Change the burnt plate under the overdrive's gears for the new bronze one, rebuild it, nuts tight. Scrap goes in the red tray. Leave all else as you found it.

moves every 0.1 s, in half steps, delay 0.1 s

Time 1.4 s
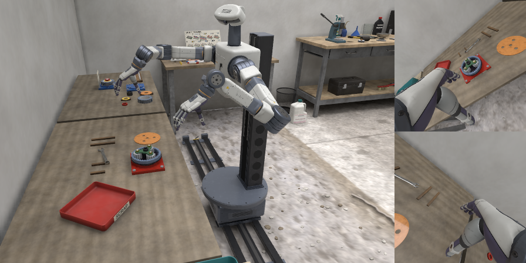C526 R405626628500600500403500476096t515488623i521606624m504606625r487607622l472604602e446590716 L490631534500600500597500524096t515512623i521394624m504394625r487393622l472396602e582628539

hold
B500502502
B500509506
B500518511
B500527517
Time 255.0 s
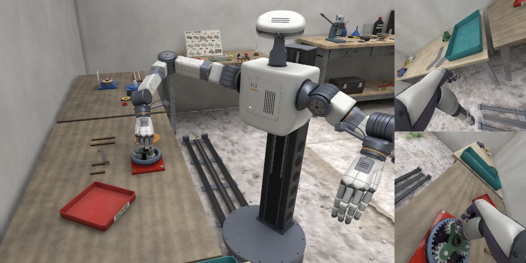C526 R447656526499600500528500404000t516539624i517553624m506544574r490540566l479539560e460586624 L597631405500600500572500569096t515512623i521394624m504394625r487393622l472396602e674628455

R502512500500386498500t499498501i499506502
R504512501502378498500i499507502
R504512501502376498500
R504512503502376498500i499508502
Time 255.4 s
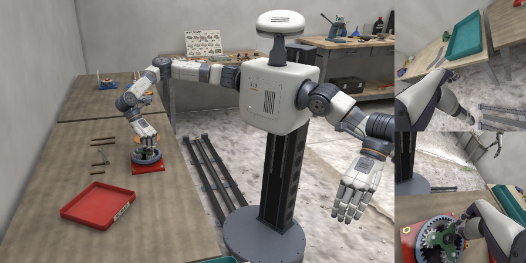C526 R447656526499600500586500449000t515537625i516553625m506544574r490540566l479539560e455590610 L597631405500600500572500569096t515512623i521394624m504394625r487393622l472396602e674628456

R502512502502376500500i499509502e490492393
R501512504502378500500e496484396
R499510504502376500500i498510502
R499510504504378499500t500501499
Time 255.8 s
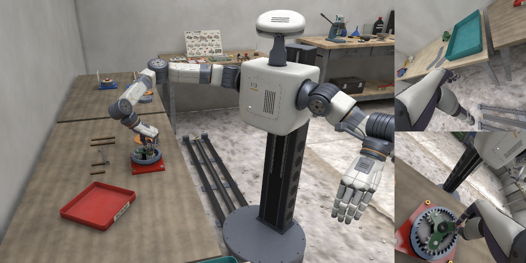C526 R448656526499600499595501530000t515537625i516553625m506544574r490540566l479539560e452588590 L597631405500600500572500569096t515512623i521394624m504394625r487393622l472396602e674628456

R499510504502376500500i498510502
R500506502502376500500i500500501e508478455
R502502502502376500500t500503499i501495499
R502500502502376500500t500504499i501493499e507466485
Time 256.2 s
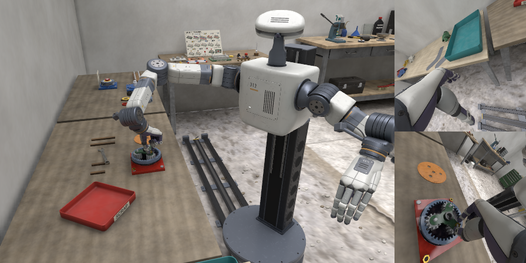C526 R447657527500600499542501591003t515535625i515562627m506544574r490540566l479539560e453586578 L597631405500600500572500569096t515512623i521394624m504394625r487393622l472396602e674628456

R502500502502378500500t499505499
R500500502502376500500i501495499
R500500502502378500500t499506498i501495498
R498500502500376500500t498507498i501494498
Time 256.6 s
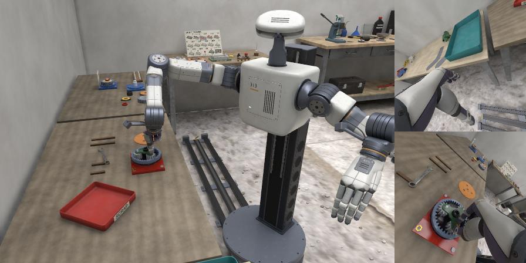C526 R447657527500600500461500592002t516535625i516559627m506544574r490540566l479539560e454580578 L597631404500600500572500569096t515512623i521394624m504394625r487393622l472396602e674628456

R498500502500378500500e501476565
R498500502500378500500t499505498
R500502500500378500500t500508498i501493498m500500499r500500499l500500499e502510604
R500502500500378500500t500510497i501491497m500500497r500500497l500500497e507534625
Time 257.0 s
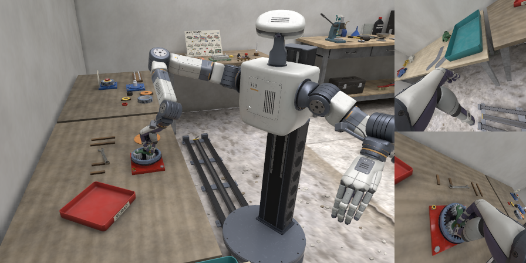C526 R447657527500600500406500533002t515534625i516558626m506544574r490540566l479539560e454576590 L597631404500600500572500569096t515512623i521394624m504394625r487393622l472396602e674628456

R498500500500380500500t501511497i502490497l501500497e515548637
R498500500498378500500m500500497r500500497
R498500502498388500500m500500497r500500497l501501497
R500500500498398500500t500510497m500500497r500500497
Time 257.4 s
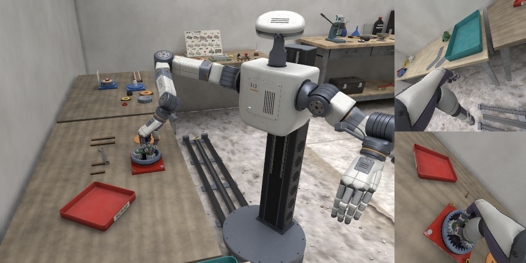C526 R447657527501600501412501453001t516535625i516558626m506544571r490540563l479539557e457584614 L597631405500600500572500569096t515512623i521394624m504394625r487393622l472396602e674628455

R500502500498408500500
R500502500498420500500t499508498m500500497r500500497l500500498
R498500502498440500500i501491497m500500497
R498500502498466500500t500508498m500500497r500501498l500501498
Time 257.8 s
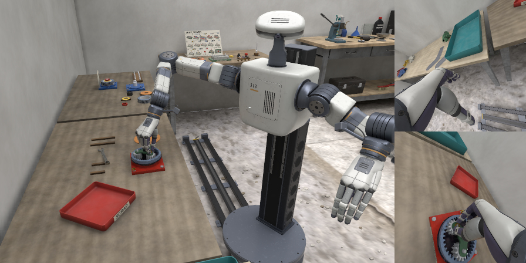C526 R447657527500600501453501412001t516535625i516558626m506544567r490540559l479540553e462587627 L597631405500600500572500569096t515512623i521394624m504394625r487393622l472396602e674628455

Rm500500498
Rt500507498i501492498r499502500l500501500
hold
Rt500506498i501493498m500500501
R498498500t500503499i500497499
R498494500t500499500i500500499m500501500r501499500
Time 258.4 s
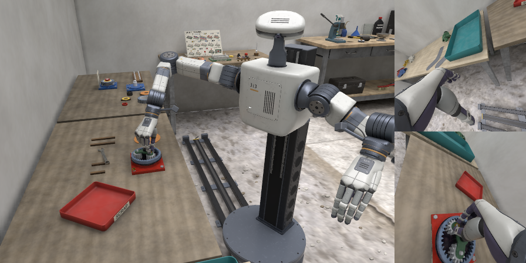C526 R447657527500600500462500408001t516535625i516558626m507544565r490542559l479541553e462588629 L597631405500600500572500569096t515512623i521394624m504394625r487393622l472396602e674628455

R500492500500516500500t500497500i500502500m500500499
R500494500500538500500t500495500i500505500
R502496500500566500500t499496500m500499503r500500502l500500501e489508480
R500496498500588502500m500499505r500499504e480516464
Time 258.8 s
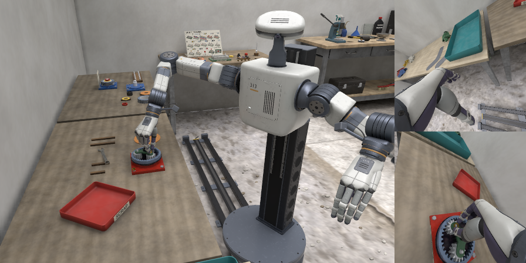C526 R447656527500600500452501413005t516532625i516561626m507544565r491541559l479541553e462587629 L597631405500600500572500569096t515512623i521394624m504394625r487393622l472396602e674628455

R500496498500606502500t499500500m500500504l501497503
R500498498500616500500i499499499m500501504r499500504l501498504
R500498498500620500500m500500502r499501503
R500500498502622500500m500500502r500500502l500500502e469484375
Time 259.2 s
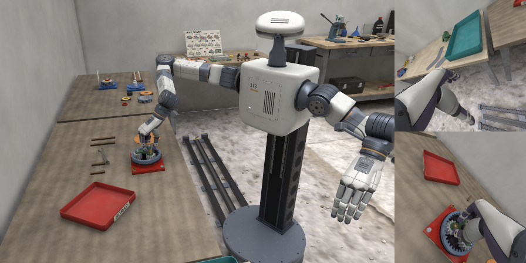C526 R447655527500600500408500461008t515530625i516564626m507544570r490540563l479539556e457589618 L597631405500600500572500569096t515512623i521394624m504394625r487393622l472396602e674628455

R500500498502620500500m499500502r500500502l500500502
R500500498502622500500e488488382
R502502500502622500500m500500502e499470390
R502500500502622498500l500500501e509444398
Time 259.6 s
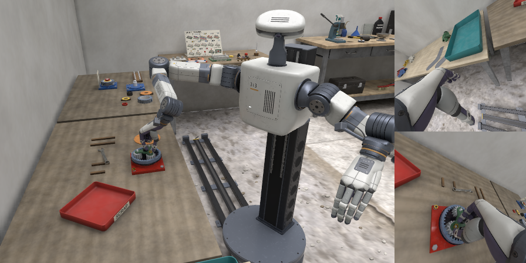C526 R447655526500600499409501542008t515530625i515563625m506544573r490540566l479539559e453587595 L597631405500600500572500569096t515512623i521394624m504394625r487393622l472396602e674628456

R500496500502622500500e510458417
R500496500502624500500e511472435
R500500500500622498500
R498498498500620500500e502510476
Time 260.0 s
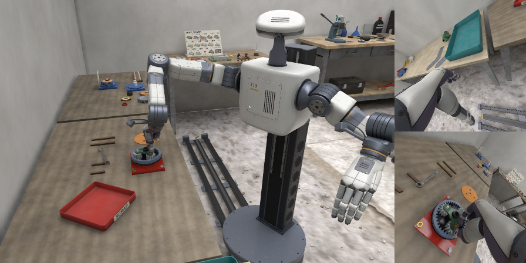C526 R447655527499600500470500595008t515530625i515563625m507544574r490540566l479539559e454580578 L597631404500600500572500569096t515512623i521394624m504394625r487393622l472396602e674628456

R500498498500622500500
R500500500500620500500
R500500502498622500500e492516533
R498500502498622500500
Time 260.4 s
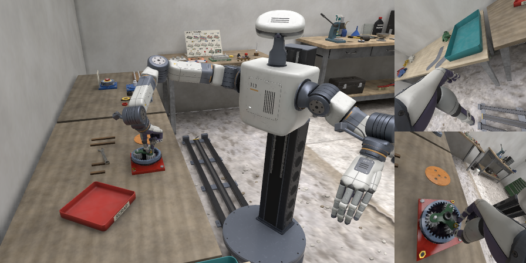C526 R447655526500600501550500587008t515530625i515563625m507544574r490540566l479539559e454583576 L597631404500600500572500569096t515512623i521394624m504394625r487393622l472396602e674628456

R498498502500622500500
R500500502500622500500
R500500500500620500500
R500500500498620502500
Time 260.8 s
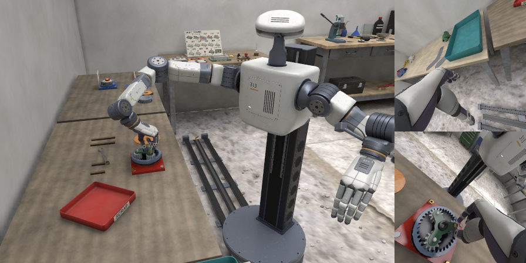C526 R447655526500600501598500521008t515530625i515563625m507544574r490540566l479539559e453585588 L597631404500600500572500569096t515512623i521394624m504394625r487393622l472396602e674628456

R500498502498620502500
R500498502498622502500
R502500502498618502500
R502502500498610502500
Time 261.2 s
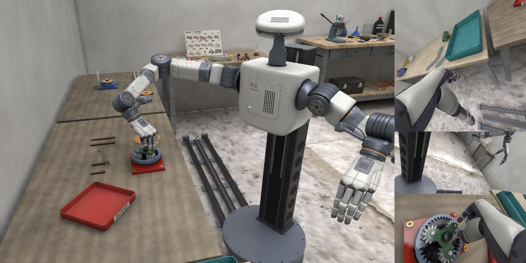C526 R447655526500600501581501442008t515530625i515563625m507544574r490540566l479539559e455586609 L597631405500600500572500569096t515512623i521394624m504394625r487393622l472396602e674628456

R502502500498602502500
R502502500498586500500
R502502500498566500500
R502502498498540500500
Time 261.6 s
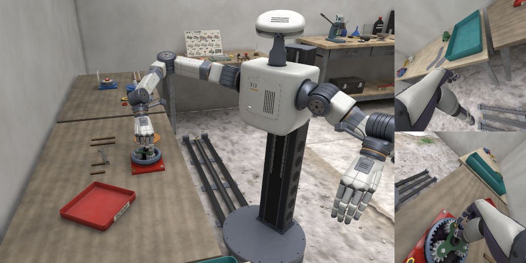C526 R447655527500600501525501403008t515530625i515563625m507544574r490540566l479539559e460586624 L597631405500600500572500569096t515512623i521394624m504394625r487393622l472396602e674628456

hold
hold
hold
Rt500506499i501496500
hold
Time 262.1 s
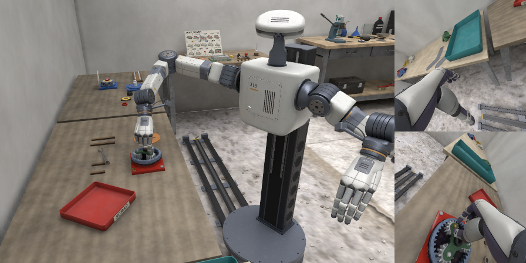C526 R447655526500600500508500400008t515530625i515563625m507544574r490540566l479539559e462586627 L597631404500600500572500569096t515512623i521394624m504394625r487393622l472396602e674628456

R500502500t500506500i501495500
R500504500t500501500i500499500
R500508500t500504499i500495499m500500499r500500499l500500499
R500510500502496500500t500501500i500498500m500500501r500499500l500501500
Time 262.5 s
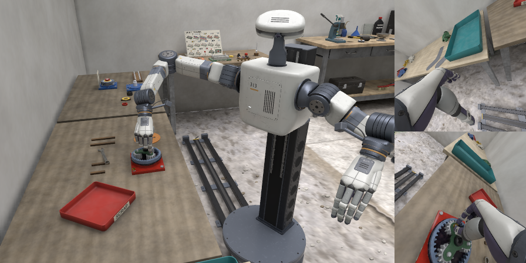C526 R447656526500600500508500400000t515536624i516558625m507544574r490540566l479539559e461586627 L597631405500600500572500569096t515512623i521394624m504394625r487393622l472396602e674628456

R500508500502476500500t500503499i500497499m499500500r500500499
R500508500502452500500t501506498i501494498m500500498r500500498l501501498
R500508500500422500500m500500497r500500497e480524460
R500508500500398498500t501505498m500500497r500500497e472526436
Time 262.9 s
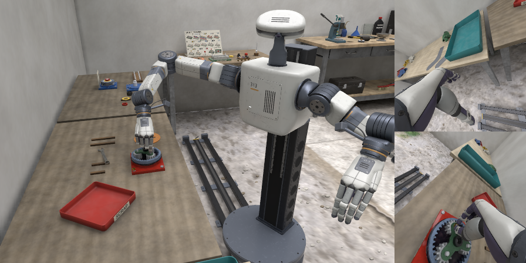C526 R447656526499600500523501403000t515539623i516556625m506544573r490540565l479540559e460586624 L597631405500600500572500569096t515512623i521394624m504394625r487393622l472396602e674628456

R500508500500384498500t500504499i501495498m500500497r500500497l500500498
R502508500500380498500t500505499i501495498m500500497r500500497l500500498
R502508500500378498500m500500497r500500497l500500498
R502508502502376498500m500500497r500500497l500501498
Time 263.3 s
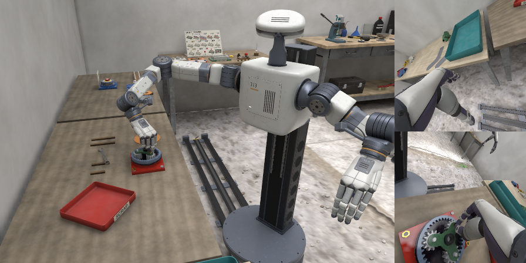C526 R447656526499600500582501443000t516541623i517553624m506544569r490540561l479540556e455590610 L597631405500600500572500569096t515512623i521394624m504394625r487393622l472396602e674628456

R502510502502374498500m500500497l500501498e489494387
R502508502502376500500m500500497r500501498l500501498e496482394
R500508502502378500500
R500508502502376500500m500500497r500501498l500501498
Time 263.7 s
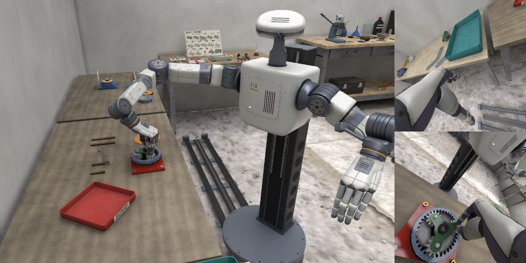C526 R447656526499600499598501522000t516541623i517553624m506544566r490540558l478541553e452588589 L597631405500600500572500569096t515512623i521394624m504394625r487393622l472396602e674628456

R500508502502378498500
R500508502502376500500e507478457
R498508502502376500500m500501499r500501499e507472471
R498508502502376500500e506470487
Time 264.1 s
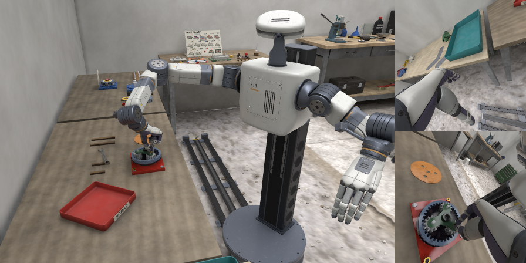C526 R448656526500600499550501587000t516542623i517553624m506544563r490541557l478542551e453586578 L597631405500600500572500569096t515512623i521394624m504394625r487393622l472396602e674628456

R498508502502378500500e503476505
R496508501502378500500r499502500e501478520
R496508501502376498500e500476535
R496508501502378498500
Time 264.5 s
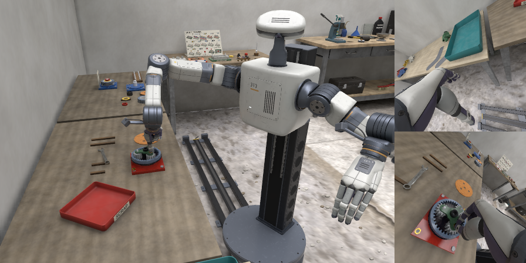C526 R448656527499600500469500595000t515542623i517553624m506545563r490542556l478542551e454580578 L597631404500600500572500569096t515512623i521394624m504394625r487393622l472396602e674628456

R496508501502378500500
R496510499500378500500
R498510500500378500500e502514608
R498510500500378498500e507530623
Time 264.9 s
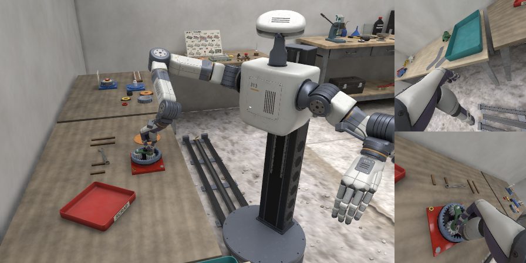C526 R447656527500600500409500541000t515541623i517553624m506545563r490543556l478542551e454576591 L598631405500600500572500569096t515512623i521394624m504394625r487393622l472396602e674628456

R498510500500376498500e516548633
R498510500500378500500
R498510500500386500500
R500510500500396500500
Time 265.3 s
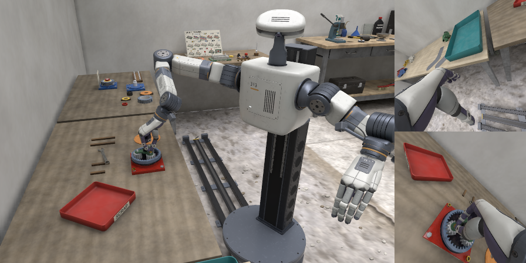C526 R447656526500600500408501461000t515541623i517553624m506545563r490543556l478542551e457583615 L597631405500600500572500569096t515512623i521394624m504394625r487393622l472396602e674628456

R500510500500408500500
R500510502498422500500e519520544
R500510502498440500500e512518526
R498510502498468500500
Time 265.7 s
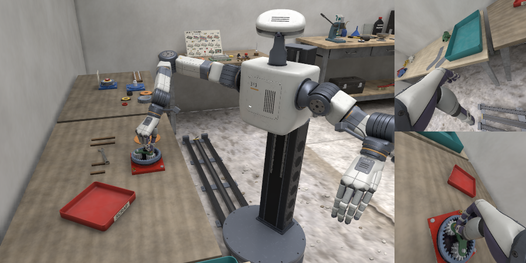C526 R447656526500600501449500414000t515541623i517553624m506545563r490543556l478542551e462586628 L597631405500600500572500569096t515512623i521394624m504394625r487393622l472396602e674628456

R498510502500488500500
hold
hold
R498506502500524498500
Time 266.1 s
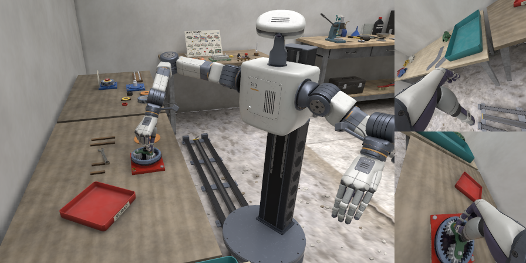C526 R447656526499600500462500407000t515541623i517553624m506545563r490543556l478542551e463588629 L597631405500600500572500569096t515512623i521394624m504394625r487393622l472396602e674628456

R500502502500552498500t500503499i500498499m500500502r500499501l501499501
R500500500500580500500t500496500i499504500m500498506r500498504l501498503e486512475
R500496500500596500500t500490501i499508501m500499507r500499506l500499505
R500494498500610500500t500489502i499509502m500499508r500498508l501498507
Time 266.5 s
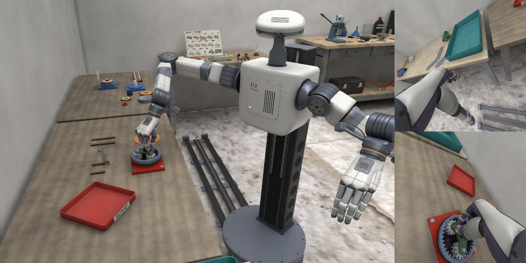C526 R447656527500600500437500423000t515541623i517554624m507545565r490542558l479541552e461588627 L597631405500600500572500569096t515512623i521394624m504394625r487393622l472396602e674628456

R500494498500620500500l500499505
R502500498502626502500m500499504l501499503
R500500498502628502500t500499500m500500502l500500501e472488367
R500500498502630502500
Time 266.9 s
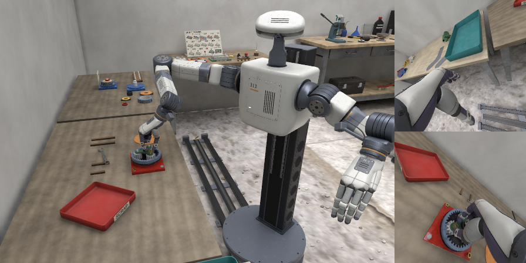C526 R447655527501600499401501490007t515531625i516563626m507543573r490540565l478539559e455588609 L597631405500600500572500569096t515512623i521394624m504394625r487393622l472396602e674628455

R502500498502630500500e492478381
R502502500502628498500e505448387
R500498500502628500500e512446407
R500496500502628500500e512466427
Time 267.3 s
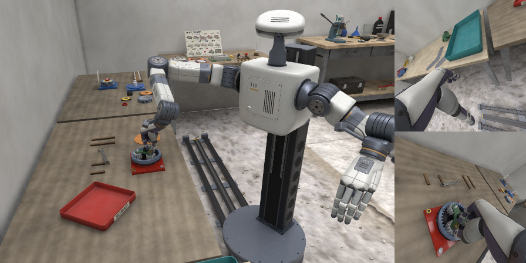C526 R447656527500600499428501570008t515531625i516563626m507543574r490540566l478539560e453583586 L597631405500600500572500569096t515512623i521394624m504394625r487393622l472396602e674628456

R500498498500628500500e507496448
R498498498500628500500
R500502500500628500500
R500502500500628500500e494524511
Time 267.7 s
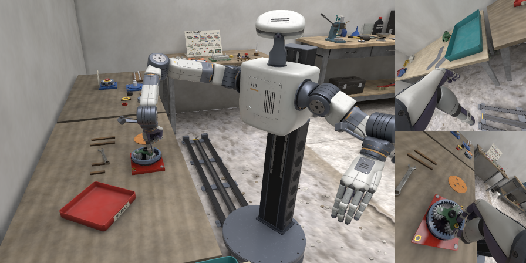C526 R447655526499600500508500600008t515531625i516563626m507543574r490540566l478539560e454580576 L597631404500600500572500569096t515512623i521394624m504394625r487393622l472396602e674628456

R500502502500628500500
R498500500498628500500
R498500502498626500500
R498500502498626500500
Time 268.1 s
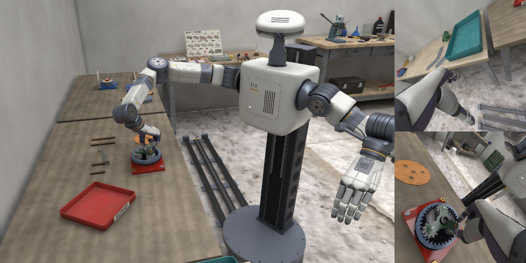C526 R447655526499600501582500558008t515531625i516563626m507543574r490540566l478539560e453585581 L597631404500600500572500569096t515512623i521394624m504394625r487393622l472396602e674628456

R500500502498626500500
R500502502500626502500
R500506502500626502500
R502510500498612502500
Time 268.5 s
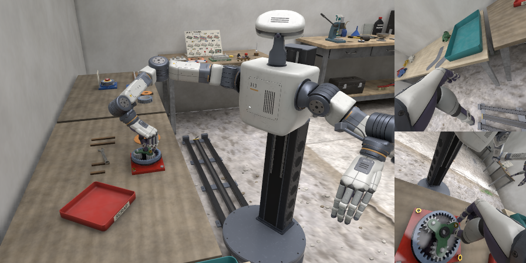C526 R447656526500600501597501475008t515531625i516563626m507543574r490540566l478539560e453587599 L597631405500600500572500569096t515512623i521394624m504394625r487393622l472396602e674628456

R502512500496590499500
R502508500496554501500e516496551
R502504500498524502500
hold
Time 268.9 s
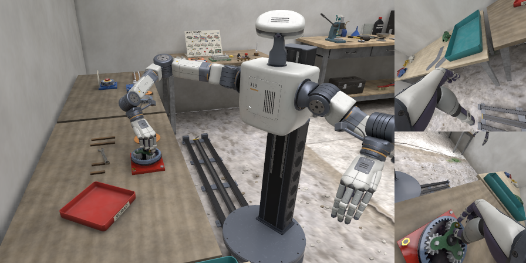C526 R447657526500600500563500423007t515531624i516563626m507543574r490540566l478539560e457587615 L597631405500600500572500569096t515512623i521394624m504394625r487393622l472396602e674628456

R500500500500500500500
R500500500
Rt500505500i500494500
hold
R500502500t500505500i501494500
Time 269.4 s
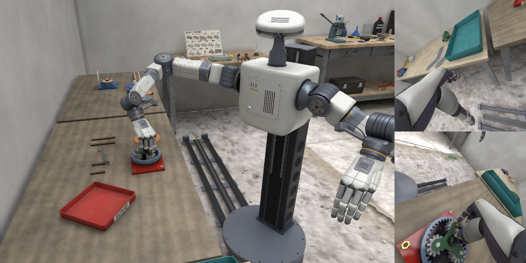C526 R447657526500600500561500421006t515532624i516562626m507543574r490540566l478539560e457587616 L597631405500600500572500569096t515512623i521394624m504394625r487393622l472396602e674628456

Rt500503499i501496499
Rt500508497i501492497m500500498r500500499l501500499
Rt501512496i502487495m500500497r500500497l501500497
Rt501512496m500500497
